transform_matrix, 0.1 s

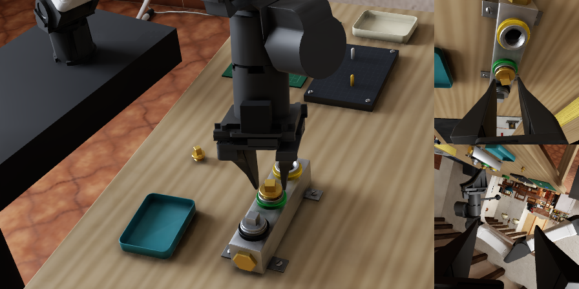R 203 -134 167, 53 81 -25, -85 48 -24, 75. L 518 150 71, 14 -30 -94, 91 43 0, 28. Camera 871 -354 606, -51 61 -61, 82 56 -12
right matrix: 0.075 -0.846 0.529 0.203 -0.335 0.478 0.812 -0.134 -0.939 -0.238 -0.247 0.167; gripper: 0.075
left matrix: -0.402 0.905 0.140 0.518 0.853 0.425 -0.303 0.150 -0.333 -0.002 -0.943 0.071; gripper: 0.028

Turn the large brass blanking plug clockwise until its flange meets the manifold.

right matrix: 0.075 -0.846 0.528 0.203 -0.335 0.478 0.812 -0.134 -0.939 -0.238 -0.247 0.167
left matrix: -0.363 0.924 0.124 0.518 0.871 0.383 -0.306 0.150 -0.330 -0.003 -0.944 0.069; gripper: 0.032
